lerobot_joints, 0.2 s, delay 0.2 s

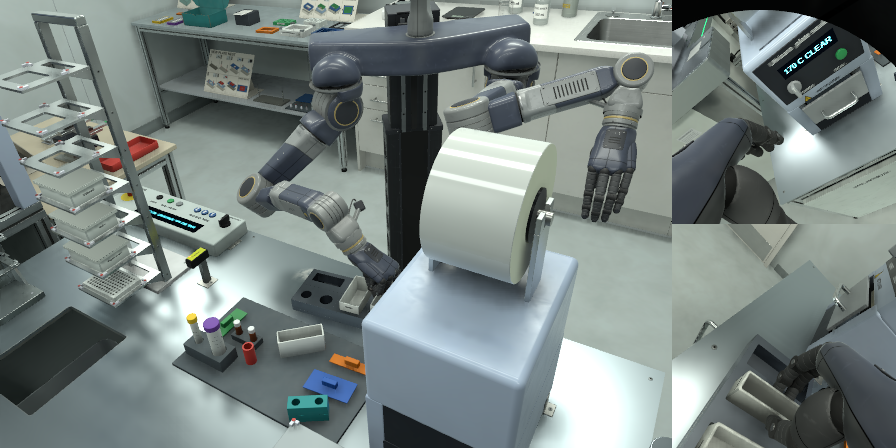R joints 67 50 -88 108 67 -69 -30, 425 -144 64, 4 -2 -100, 45 89 1, 19, tips 16 30 124, 24 64 125, 6 64 125, -10 43 56, -22 42 51. L joints -28 99 69 103 -65 -116 -94, 462 270 305, 0 0 -100, -87 50 0, 96, tips 15 12 123, 21 -106 124, 4 -106 125, -13 -107 122, -28 -104 102. Torso joints 565. Base. Camera 1340 -207 898, -82 -2 -57, 3 100 -8
{"right_j1.pos": 67.4, "right_j2.pos": 49.7, "right_j3.pos": -87.6, "right_j4.pos": 108.4, "right_j5.pos": 67.1, "right_j6.pos": -69.4, "right_j7.pos": -29.8, "right_grip.pos": 19, "right_thumb_x.pos": 15.9, "right_thumb_y.pos": 30.4, "right_thumb_z.pos": 123.7, "right_index_x.pos": 23.9, "right_index_y.pos": 64.1, "right_index_z.pos": 124.8, "right_middle_x.pos": 6.5, "right_middle_y.pos": 64.0, "right_middle_z.pos": 124.8, "right_ring_x.pos": -10.4, "right_ring_y.pos": 43.2, "right_ring_z.pos": 55.6, "right_little_x.pos": -22.0, "right_little_y.pos": 41.8, "right_little_z.pos": 50.7, "left_j1.pos": -27.9, "left_j2.pos": 99.3, "left_j3.pos": 69.2, "left_j4.pos": 103.2, "left_j5.pos": -65.3, "left_j6.pos": -115.5, "left_j7.pos": -94.2, "left_grip.pos": 100, "left_thumb_x.pos": 15.1, "left_thumb_y.pos": 12.0, "left_thumb_z.pos": 123.1, "left_index_x.pos": 21.1, "left_index_y.pos": -105.7, "left_index_z.pos": 124.2, "left_middle_x.pos": 4.0, "left_middle_y.pos": -106.2, "left_middle_z.pos": 125.3, "left_ring_x.pos": -12.5, "left_ring_y.pos": -106.9, "left_ring_z.pos": 121.5, "left_little_x.pos": -28.1, "left_little_y.pos": -104.4, "left_little_z.pos": 102.2, "t1.pos": 564.6, "forward.pos": 0.0, "left.pos": 0.0, "turn_left.pos": 0.0}

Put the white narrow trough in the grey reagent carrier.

{"right_j1.pos": 67.3, "right_j2.pos": 48.8, "right_j3.pos": -88.0, "right_j4.pos": 106.0, "right_j5.pos": 68.2, "right_j6.pos": -69.0, "right_j7.pos": -31.5, "right_grip.pos": 4, "right_thumb_x.pos": 17.5, "right_thumb_y.pos": 49.9, "right_thumb_z.pos": 117.2, "right_index_x.pos": 22.5, "right_index_y.pos": 55.5, "right_index_z.pos": 122.5, "right_middle_x.pos": 5.4, "right_middle_y.pos": 55.2, "right_middle_z.pos": 121.3, "right_ring_x.pos": -10.8, "right_ring_y.pos": 42.8, "right_ring_z.pos": 55.2, "right_little_x.pos": -21.5, "right_little_y.pos": 41.7, "right_little_z.pos": 50.6, "left_j1.pos": -27.9, "left_j2.pos": 99.3, "left_j3.pos": 69.2, "left_j4.pos": 103.2, "left_j5.pos": -65.3, "left_j6.pos": -115.6, "left_j7.pos": -94.2, "left_grip.pos": 100, "left_thumb_x.pos": 15.1, "left_thumb_y.pos": 12.0, "left_thumb_z.pos": 123.1, "left_index_x.pos": 21.1, "left_index_y.pos": -105.7, "left_index_z.pos": 124.2, "left_middle_x.pos": 4.0, "left_middle_y.pos": -106.2, "left_middle_z.pos": 125.3, "left_ring_x.pos": -12.5, "left_ring_y.pos": -106.9, "left_ring_z.pos": 121.5, "left_little_x.pos": -28.1, "left_little_y.pos": -104.4, "left_little_z.pos": 102.2, "t1.pos": 564.6, "forward.pos": 0.0, "left.pos": 0.1, "turn_left.pos": 0.0}
